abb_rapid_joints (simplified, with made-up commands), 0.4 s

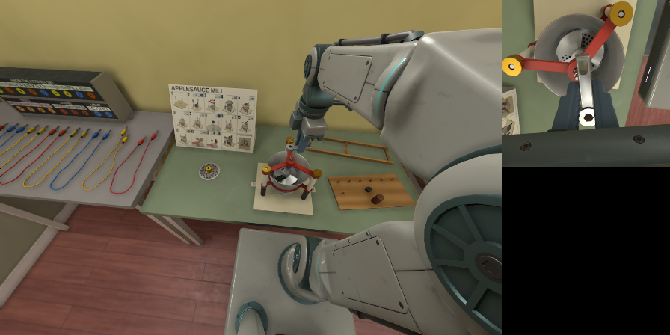R joints 9 -12 16 120 3 71 84, 362 53 279, 0 0 -100, -98 -20 0, 13. Torso joints 449. Base. Camera -4 159 651, 58 7 -81, 12 -99 0
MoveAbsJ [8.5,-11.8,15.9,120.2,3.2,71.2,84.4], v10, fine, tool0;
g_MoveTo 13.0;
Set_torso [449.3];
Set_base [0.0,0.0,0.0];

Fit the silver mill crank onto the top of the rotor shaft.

MoveAbsJ [11.6,-10.3,14.0,119.2,2.1,70.8,90.1], v100, fine, tool0;
g_MoveTo 0.0;
Set_base [0.1,0.0,0.0];
